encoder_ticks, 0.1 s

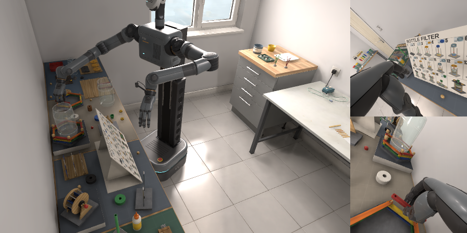R joints 28 54 -31 68 81 -47 -34, 632 -412 77, 0 -1 -100, 86 52 0, 4, tips 16 37 123, 24 57 125, 6 57 124, -13 42 57. L joints 50 91 -55 111 -121 67 -108, 543 340 272, 0 1 -100, -87 -50 0, 96, tips 17 13 122, 29 -106 123, 6 -107 125, -18 -107 121. Torso joints 769. Base. Camera 1332 1136 1143, -64 -47 -61, -63 78 6
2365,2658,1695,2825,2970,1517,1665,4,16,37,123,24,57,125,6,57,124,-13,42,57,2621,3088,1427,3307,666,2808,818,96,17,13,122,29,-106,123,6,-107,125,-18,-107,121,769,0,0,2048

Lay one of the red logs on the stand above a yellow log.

2356,2664,1698,2832,2970,1521,1670,0,23,71,106,22,37,116,6,39,115,-13,41,57,2622,3089,1428,3309,666,2809,819,96,17,13,122,29,-106,123,6,-107,125,-18,-107,121,769,0,0,2048
